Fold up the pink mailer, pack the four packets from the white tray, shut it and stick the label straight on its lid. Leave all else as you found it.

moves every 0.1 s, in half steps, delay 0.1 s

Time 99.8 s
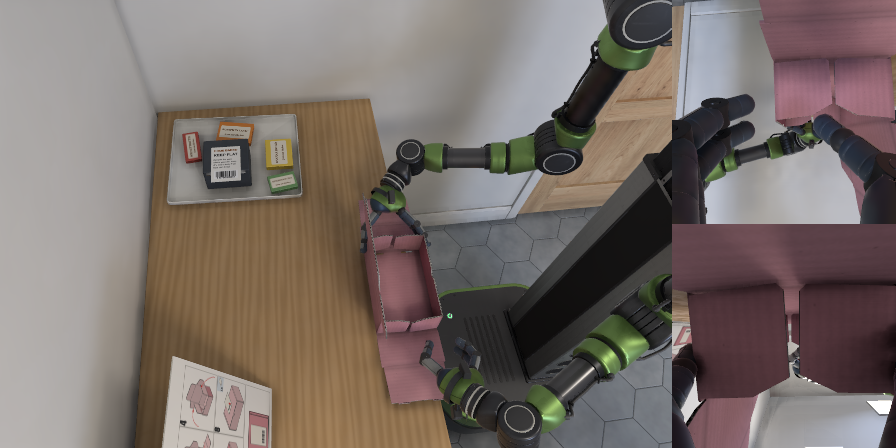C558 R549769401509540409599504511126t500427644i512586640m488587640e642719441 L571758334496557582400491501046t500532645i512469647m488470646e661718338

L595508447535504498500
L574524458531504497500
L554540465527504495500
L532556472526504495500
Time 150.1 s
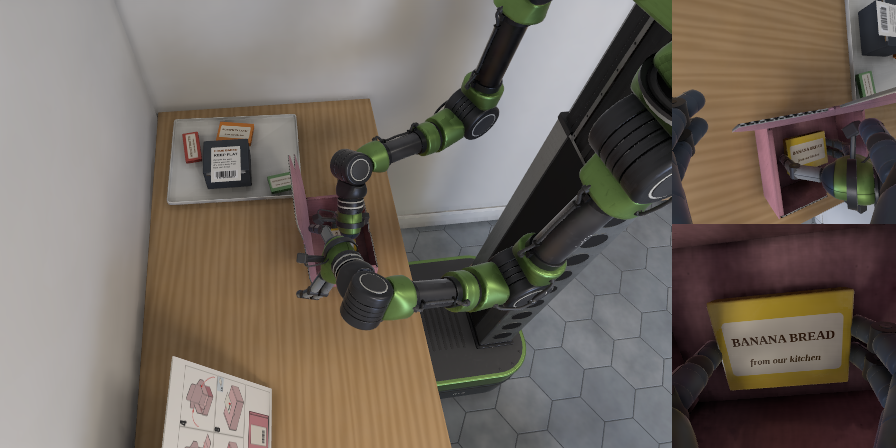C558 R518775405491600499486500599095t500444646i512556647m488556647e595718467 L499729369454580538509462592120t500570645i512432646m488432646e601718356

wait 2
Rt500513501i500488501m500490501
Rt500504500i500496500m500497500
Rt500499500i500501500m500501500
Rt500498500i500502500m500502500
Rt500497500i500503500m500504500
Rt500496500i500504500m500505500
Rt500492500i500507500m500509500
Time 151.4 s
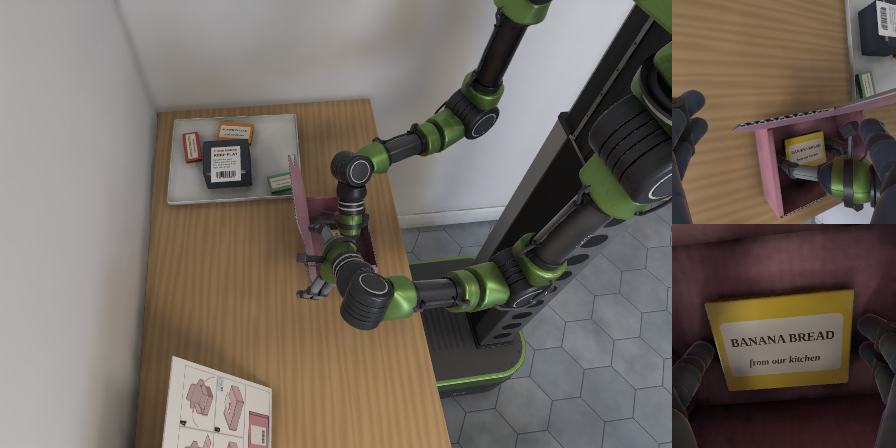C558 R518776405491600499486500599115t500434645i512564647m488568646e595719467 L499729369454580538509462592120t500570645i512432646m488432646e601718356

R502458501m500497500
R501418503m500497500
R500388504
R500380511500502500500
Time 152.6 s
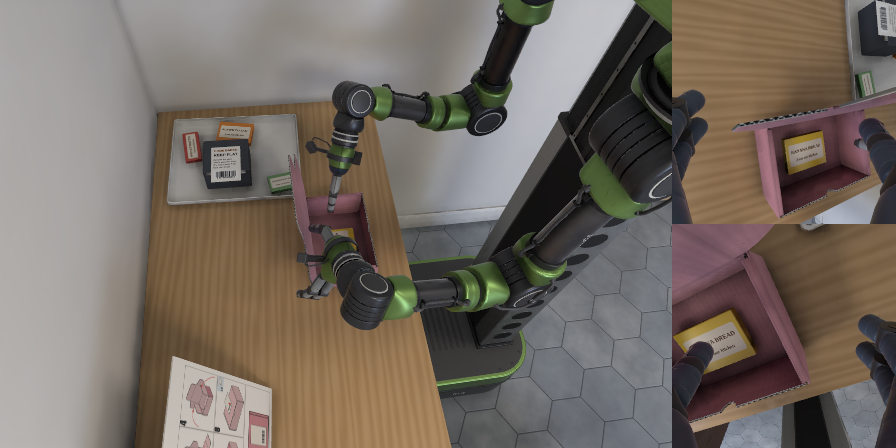C558 R512750437493600499523502597114t500434645i512565647m488565647e601719470 L499729369454580538509461592120t500570645i512432646m488432646e602718356

R432494671499570497500
R418498664499572497500
R397506651501576498500
R379512636501576498500
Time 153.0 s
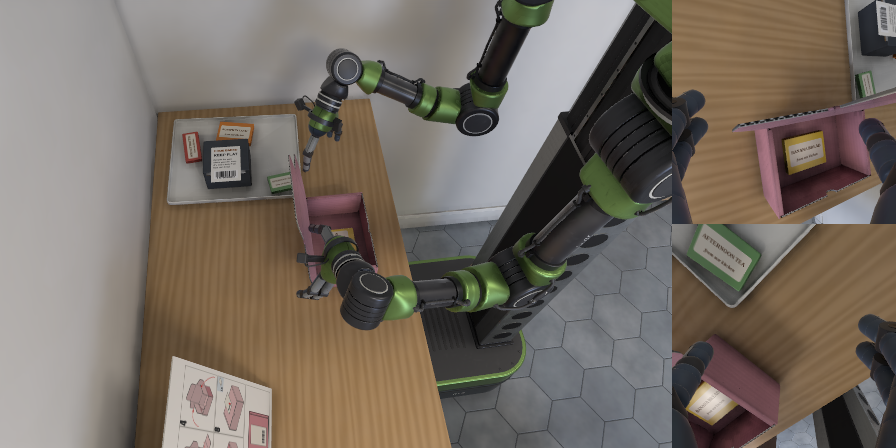C558 R501749463495600500557503582114t500434645i512565647m488565647e598719470 L499729369454580538509461592120t500570645i512432646m488432646e601718356

R361520618499576497500
R350528601499576497500
R340534587499574497500
R338540577501574498500
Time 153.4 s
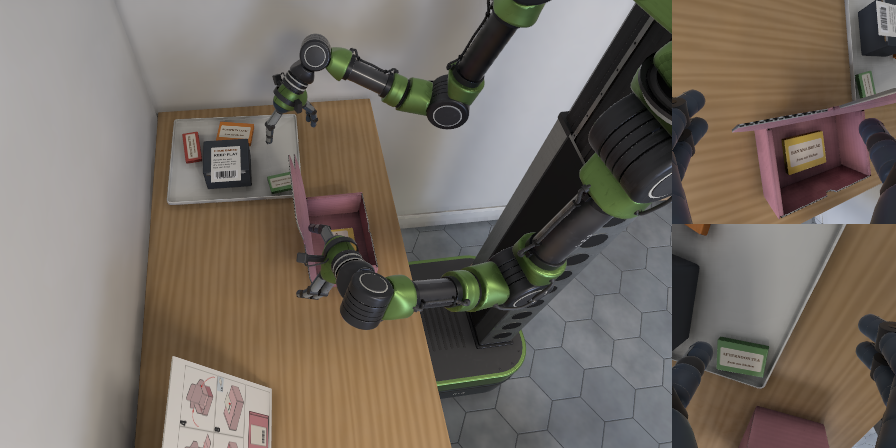C558 R480752482498600500585502552114t500434645i512565647m488565647e581717474 L499729369454580538509462592120t500570645i512432646m488432646e602718356

R339544569501570498500
R346546561500566500500
R362542552500558500500
R384536541502550501500
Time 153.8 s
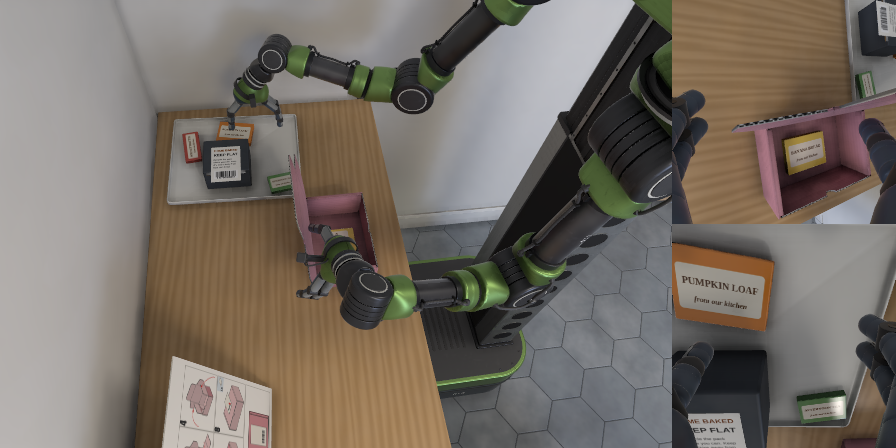C558 R455760493501600500599499516114t500434645i512565647m488565647e560709478 L499729369454580538509462592120t500570645i512432646m488432646e602718356

R422522526501534503500
hold
hold
hold
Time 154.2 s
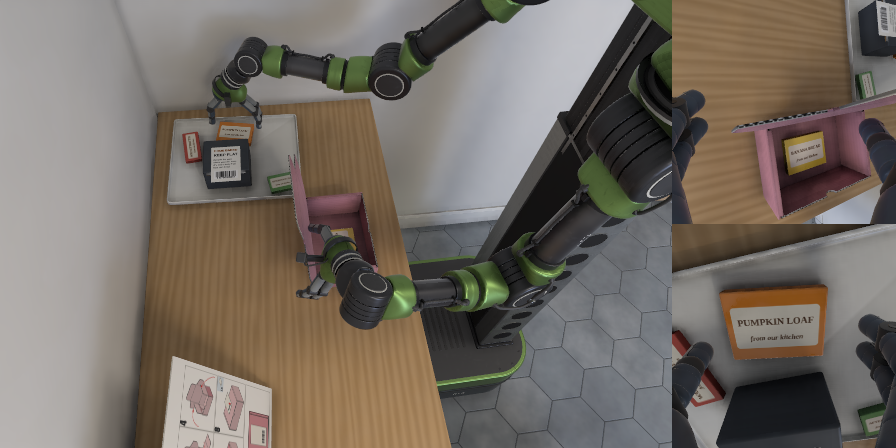C558 R443764498501600499600499498114t500434645i512565647m488565647e545701481 L499729369454580538509462592120t500570645i512432646m488432646e602718357

hold
hold
R498516499494504500500
R497530501485506501500
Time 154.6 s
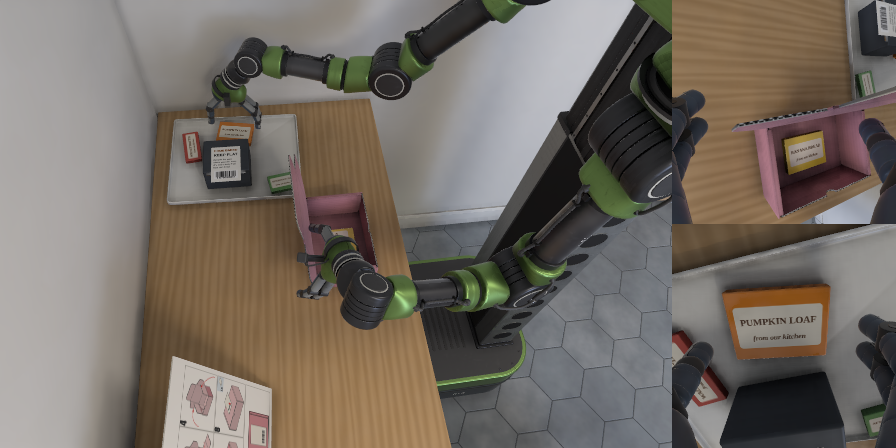C558 R442764497500600500600500498114t500434645i512565647m488565647e545701481 L499729369454580538509462592120t500570645i512432646m488432646e602718357

R497540501485508501500
R500542500487506501500
R501542498
R503540499
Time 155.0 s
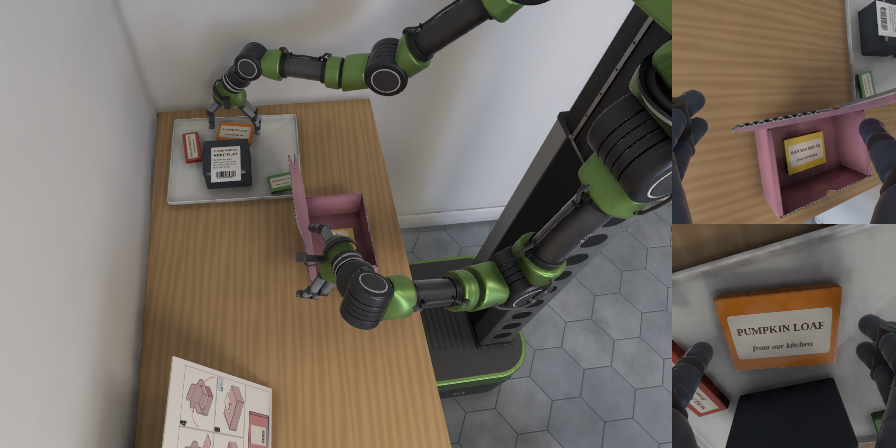C558 R442770497500600492600500494114t500434645i512565647m488565647e543699482 L499729369454580538509462592120t500570645i512432646m488432646e602718356

R503528499
hold
hold
hold
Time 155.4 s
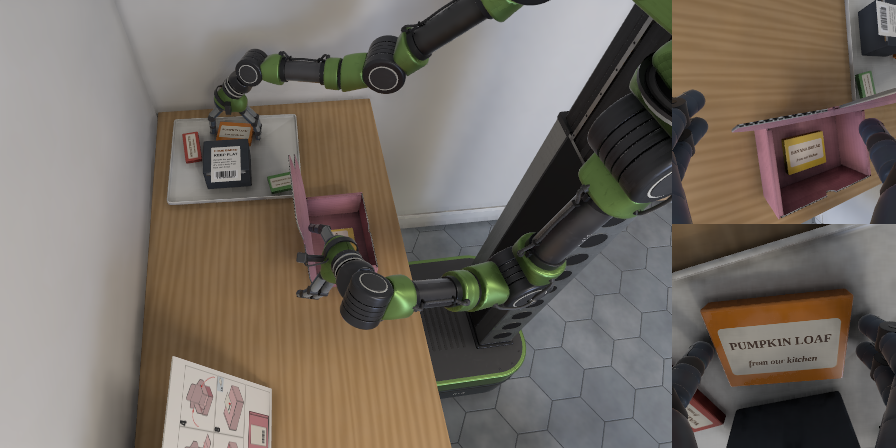C558 R442775497500600491600500494114t500434645i512565647m488565647e542698483 L499729369454580538509462592120t500570645i512432646m488432646e602718357

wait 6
Rt500508500i500492500m500491500
Rt500512500i500488500m500488500
Rt500512500i500488500m500488500
Rt500502500i500498500m500498500
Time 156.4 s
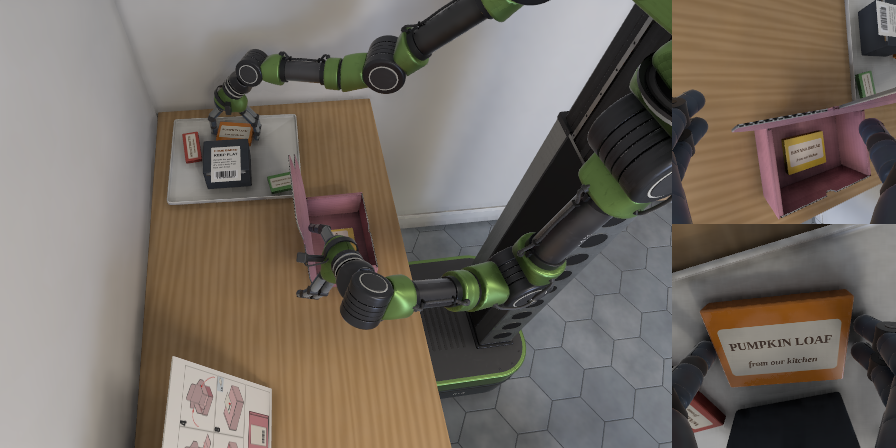C558 R442775497499600491600500494102t500440646i512559647m488559647e542698483 L499729369454580538509462592120t500570645i512432646m488432646e602718357

Rt500507501i500495501m500495501
Rt500514501i500490501m500490501
Rt500517501i500487501m500487501
Rt500517501i500485501m500485501
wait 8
R504482500
R506452500500498500500
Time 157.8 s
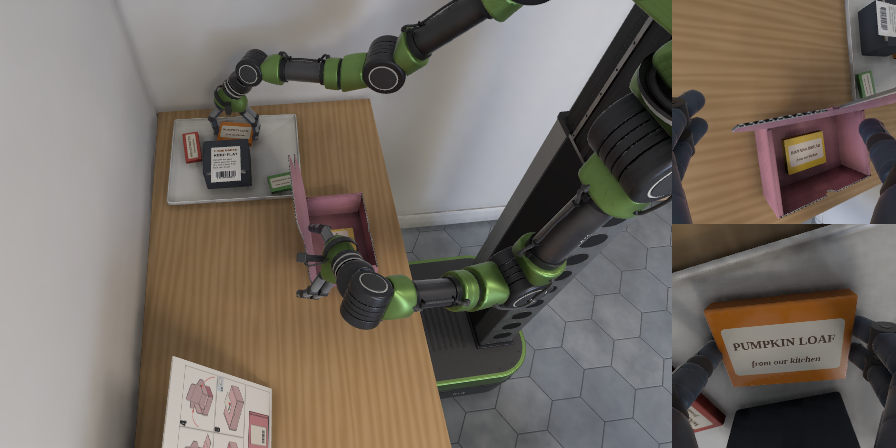C558 R442775497500600491600500494095t500444646i512556647m488556647e542698483 L499729369454580538509462592120t500570645i512432646m488432646e602718357

R526432499502492501500
R557430496502480501500
R596438490502466501500
R632444480501452503500
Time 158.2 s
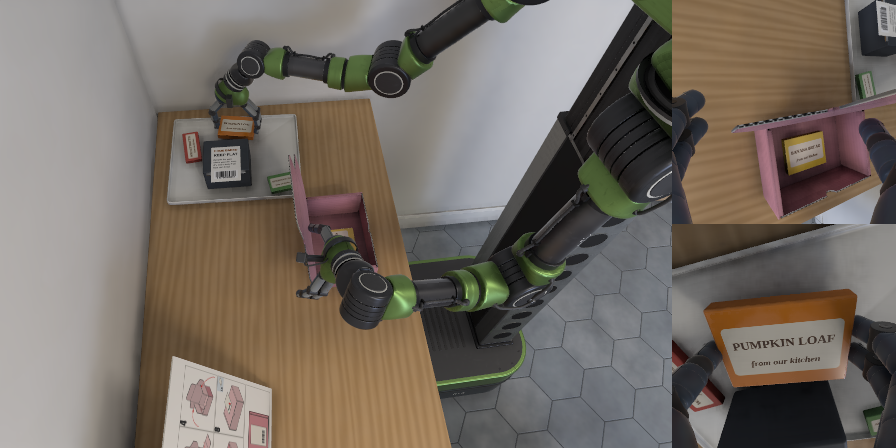C558 R445767497500600492600500498095t500444646i512556647m488556647e547702482 L499729369454580538509462592120t500570645i512432646m488432646e602718357

R654446467501442503500
R665448454503434503500
R665450439503430503500
R657454425504430501500
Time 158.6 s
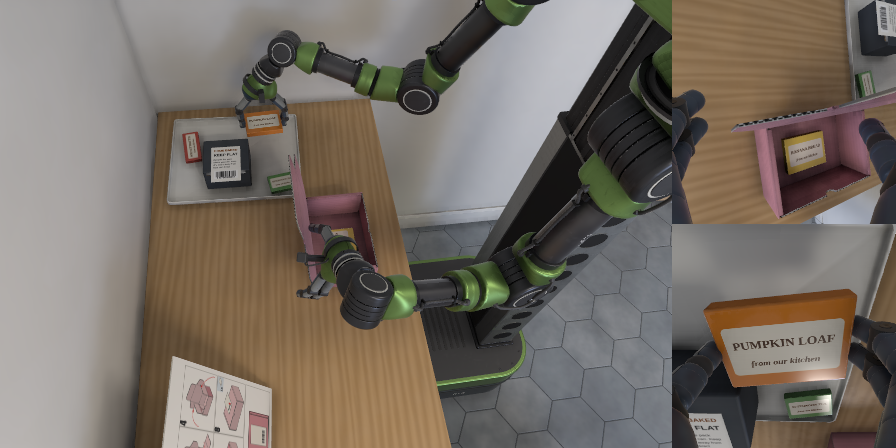C558 R466758493500600493597502525095t500444646i512556647m488556647e567712479 L499729369454580538509462592120t500570645i512432646m488432646e602718356

R648458409502430501500
R636464396502428501500
R621470379502428501500
R607478365502428501500
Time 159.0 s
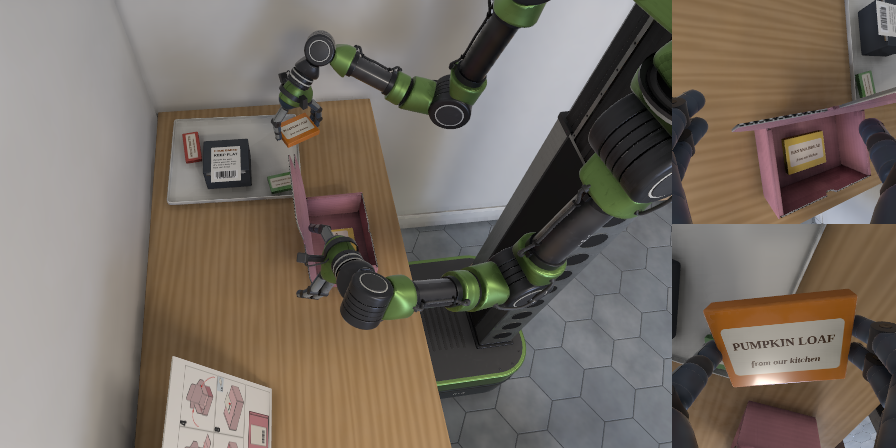C558 R490752480500600496580503559095t500444646i512556647m488556647e585718473 L499729369454580538509462592120t500570645i512432646m488432646e602718356

R594486350502430501500
R582492336502430501500
R572498328501430503500
R564504321501430503500
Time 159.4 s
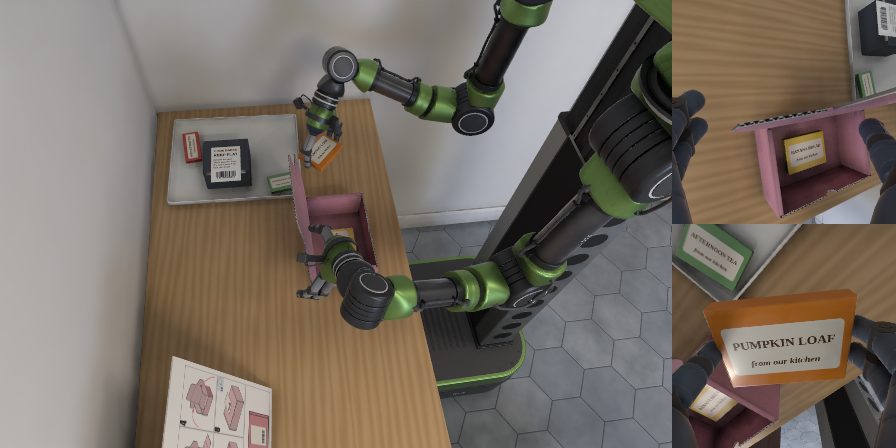C558 R505749458500600498552502585095t500444646i512556647m488556647e596719470 L499729369454580538509462592120t500570645i512432646m488432646e602718356

R559510319501430503500
R557512318501432503500
R552514329500436500500
R547514344500442500500
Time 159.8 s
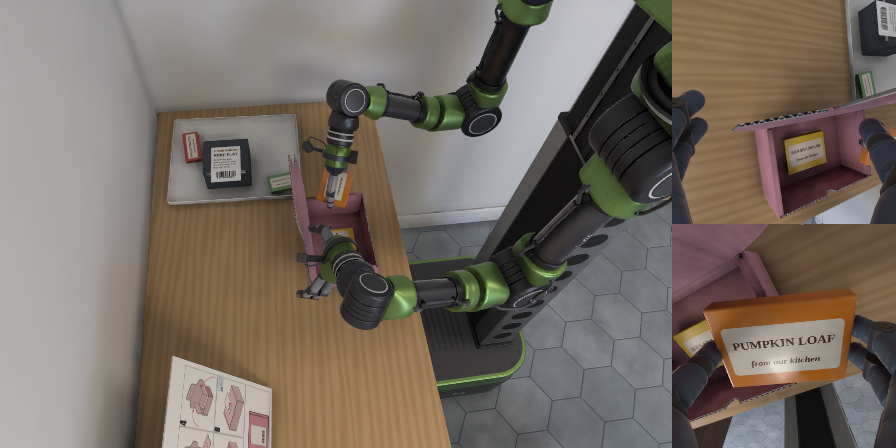C558 R514750430499600500517500599095t500444646i512556647m488556647e597719469 L499729369454580538509462592120t500570645i512432646m488432646e601718356

R537526375500454500500
R525546411497468501500
R516570446497482501500
R508588473
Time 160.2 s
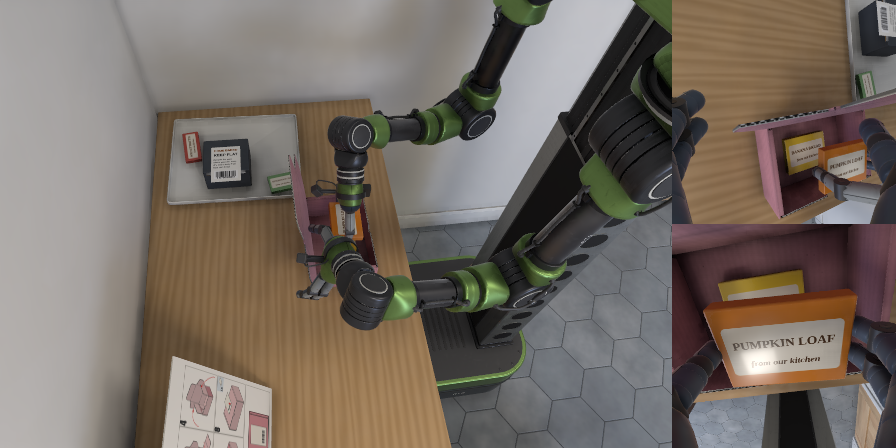C558 R519754409498600501490499599095t500444646i512556647m488556647e592718466 L499729369454580538509462592120t500570645i512432646m488432646e601718356

R506588490
R503576497
R502552501
R502530501
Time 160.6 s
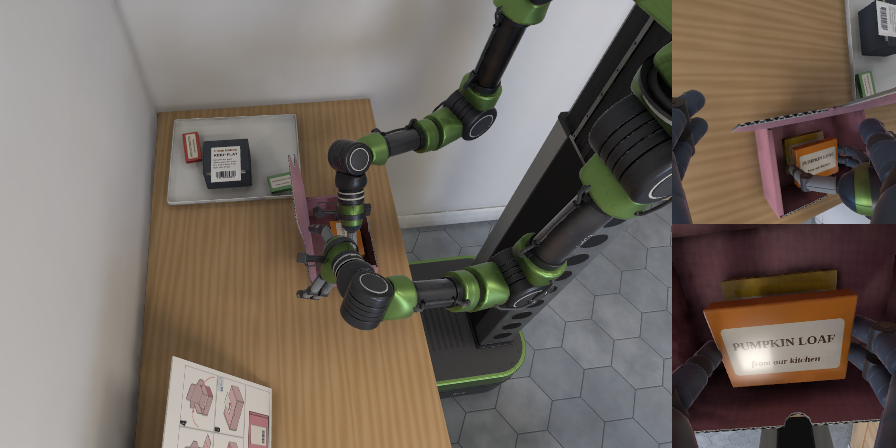C558 R520767405498600500486500599095t500444646i512556647m488556647e593718466 L499729369454580538509462592120t500570645i512432646m488432646e602718356

hold
hold
hold
Rt500513501i500489501m500489501
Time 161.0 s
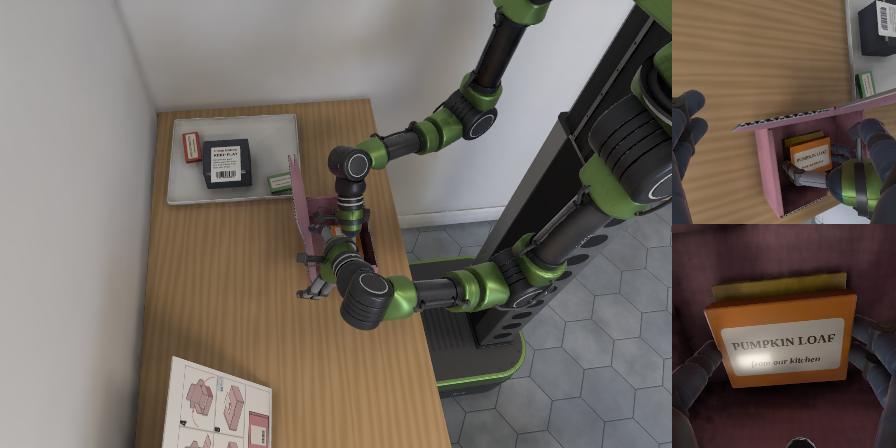C558 R520771405498600500486500599095t500444646i512556647m488556647e593718466 L499729369454580538509462592120t500570645i512432646m488432646e602718356

Rt500504500i500496500m500496500
Rt500499500i500501500m500501500
Rt500498500i500502500m500502500
Rt500497500i500503500m500503500
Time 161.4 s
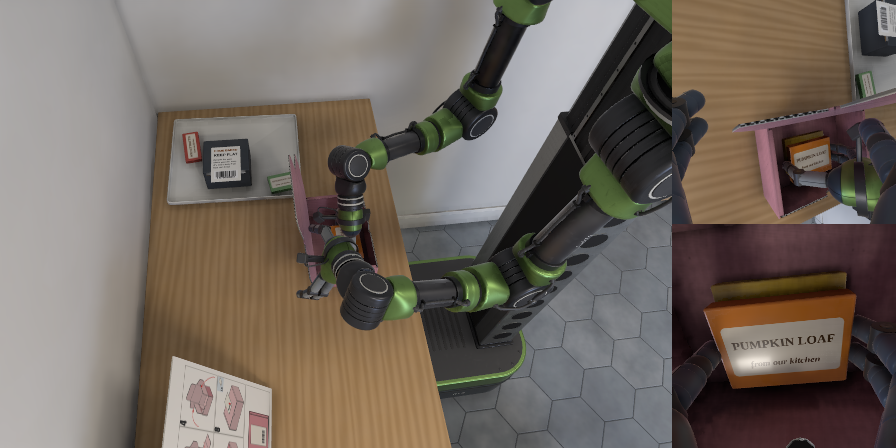C558 R520771405498600500486500599097t500443645i512556647m488557646e593718466 L499729369454580538509462592120t500570645i512432646m488432646e602718356

Rt500496500i500504500m500504500
Rt500494500i500506500m500506500
Rm500504500
Ri500503500
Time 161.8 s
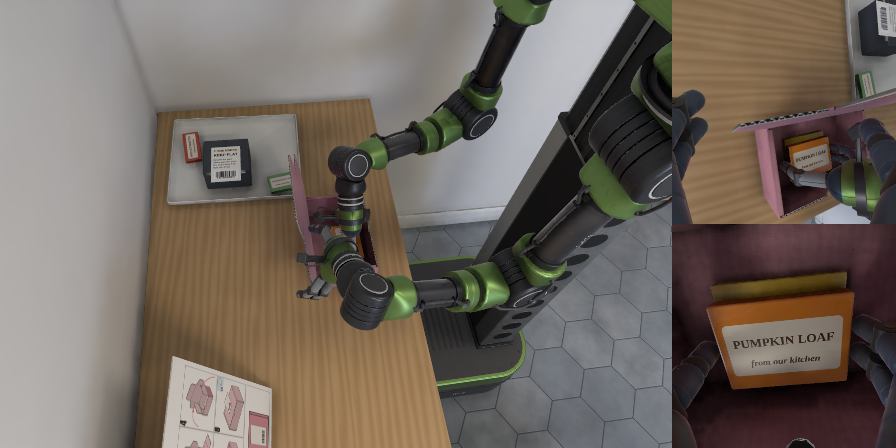C558 R520771405498600500486500599105t500438645i512561647m488561647e594718467 L499729369454580538509462592120t500570645i512432646m488432646e602718356

Rm500501500
R502492501
R502458501
R501420503
R499394508500502500500
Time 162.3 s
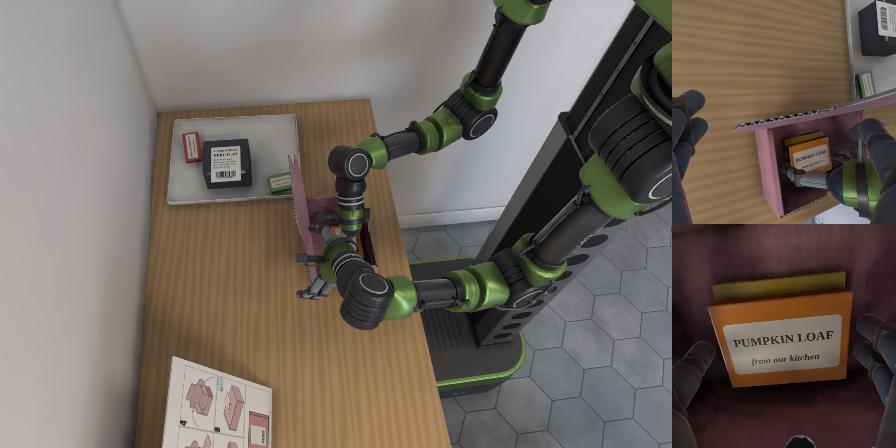C558 R520770405498600500486500599111t500435645i512563647m488563647e594718467 L499729369454580538509462592120t500570645i512432646m488432646e601718356

R494386521500506500500
R483392549497516501500
R474400578497528503500
R464404606495538502500
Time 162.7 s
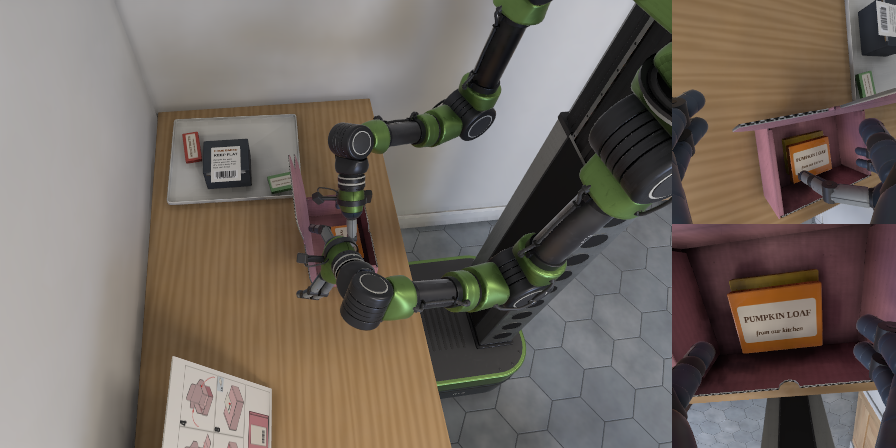C558 R519753408498600499490501599111t500435645i512563647m488563647e592718466 L499729369454580538509461592120t500570645i512432646m488432646e602718356

R455402622495544502500
R446402631495548502500
R436406634497550503500
R422414631499552502500
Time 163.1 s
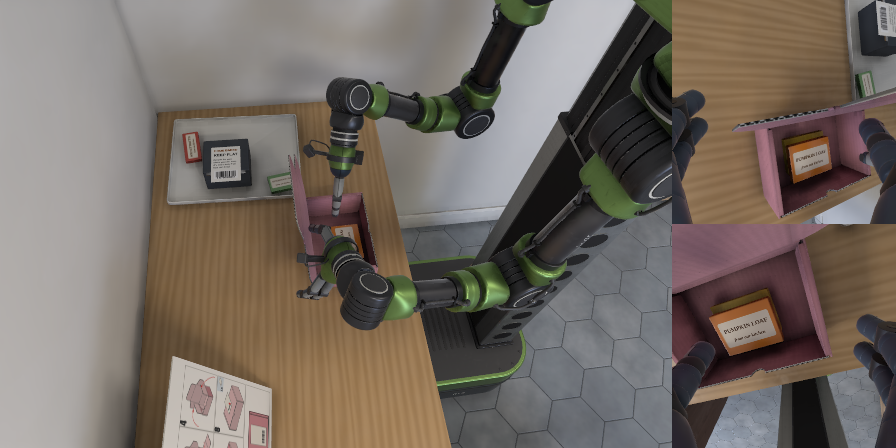C558 R512737425496600496512504599111t500435645i512563647m488563647e592718468 L499729369454580538509461592120t500570645i512432646m488432646e602718356

R406426627499554502500
R389442618500556500500
R372458610502556501500
R360474598502554501500
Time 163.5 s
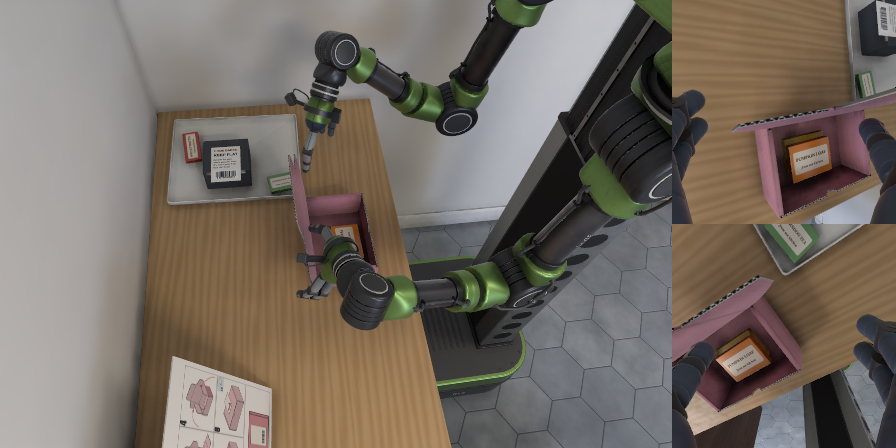C558 R499725445494600496539506592111t500435645i512563647m488563647e582717469 L499729369454580538509461592120t500570645i512432646m488432646e602718356

R349490588504552501500
R341502579504550500500
R338510571506548500500
R335514568506548500500
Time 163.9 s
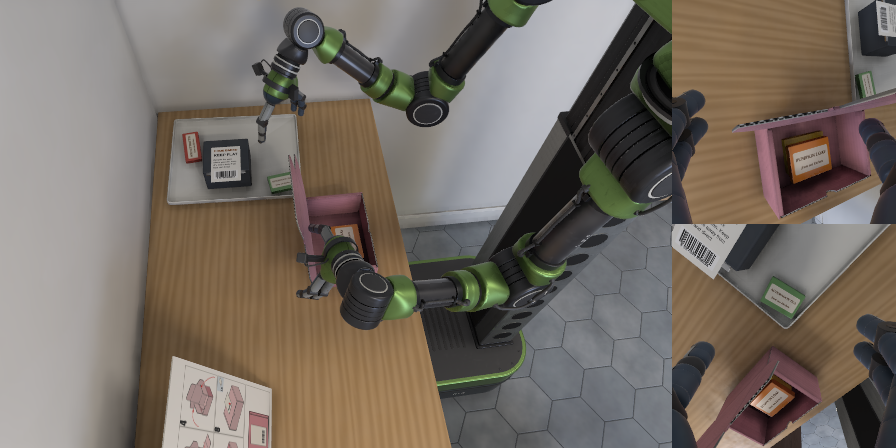C558 R479723459494600498561505579111t500435645i512563647m488563647e564712471 L499729369454580538509462592120t500570645i512432646m488432646e602718356

R335516563506548500500
R333516562506548500500
R333516562507548503500
R338514560507546503500
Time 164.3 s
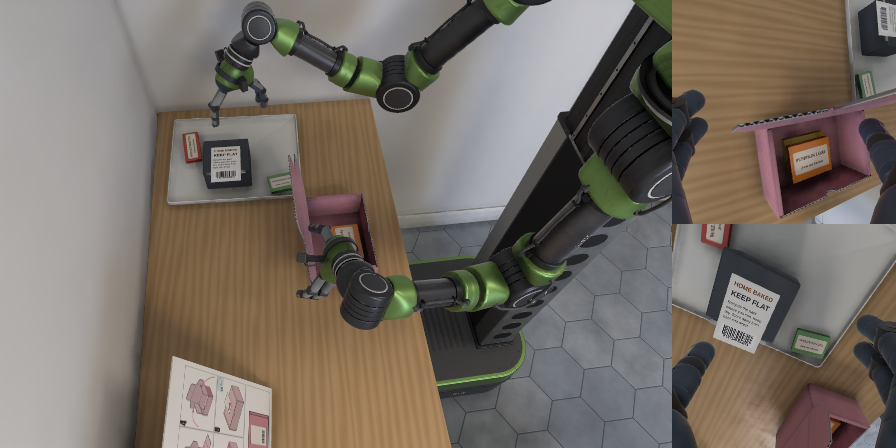C558 R449725471496600503582501558111t500435645i512563647m488563647e546702474 L499729369454580538509462592120t500570645i512432646m488432646e602718356

R346514557507544503500
R360512552506538502500
R378510543506532502500
R418506529505522504500
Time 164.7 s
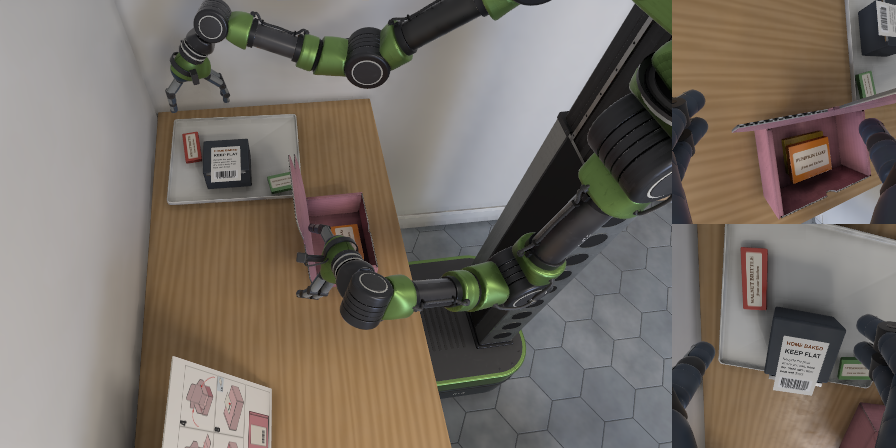C558 R424728481498600506593499536111t500435645i512563647m488563647e527685476 L499729369454580538509462592120t500570645i512432646m488432646e602718357

hold
hold
R498498499501502503500
hold
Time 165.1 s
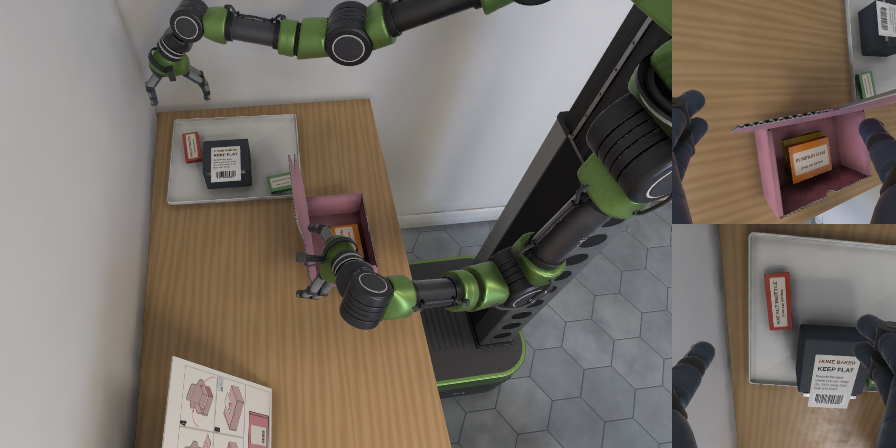C558 R414729485498600508596500527111t500435645i512563647m488563647e519673477 L499729369454580538509462592120t500570645i512432646m488432646e602718357

hold
hold
hold
R503500499
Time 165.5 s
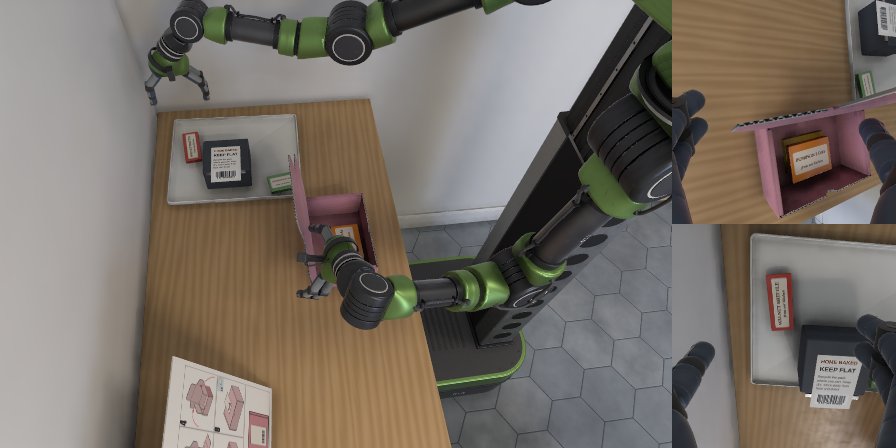C558 R414729484498600508596500526111t500435645i512563647m488563647e519672477 L499729369454580538509462592120t500570645i512432646m488432646e602718357

R504504500e496500500 Le494508498
R504512500e496508500 Le493514497
R504520500e496518500 L503496499e489522496
R503528499e496524500 Le487528495
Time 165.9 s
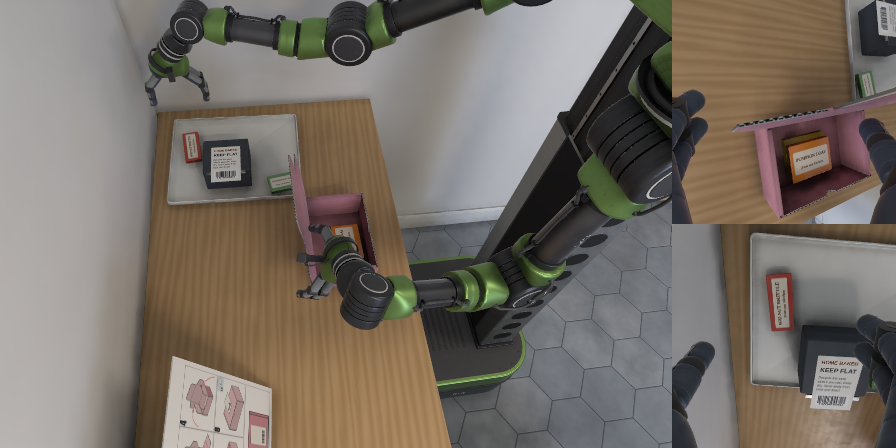C558 R414730484498600508596500527111t500435645i512563647m488563647e519673477 L499729369454580538509462592120t500570645i512432646m488432646e602718356

R503534499e496530500 Le482534495
R503540499e496536500 Le481540495
R504544500e496542499 Le479544494
R504548500e496546500 Le477546493
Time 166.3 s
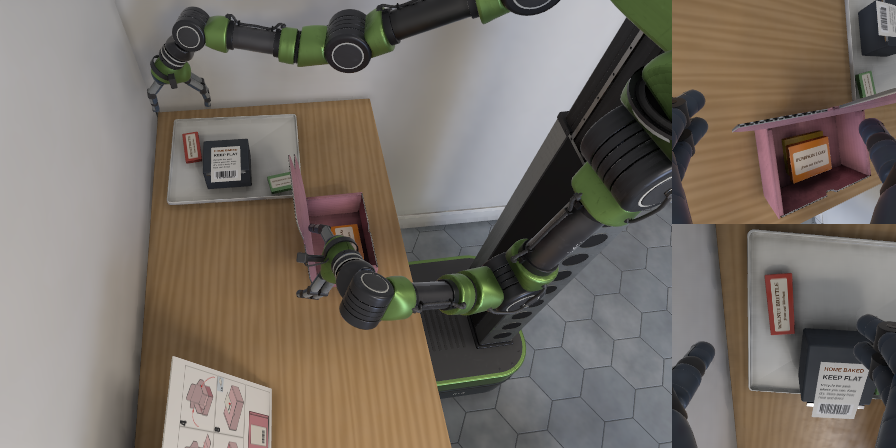C558 R413735484498600508596500527111t500435645i512563647m488563647e519678477 L499729369454580538509462592120t500570645i512432646m488432646e600723356

R504552500e496546500 Le473548492
R503554499e496548500 L502498501e473548492
R503556499e496548500 Le471548491
R503556499e496548500 Le469548490
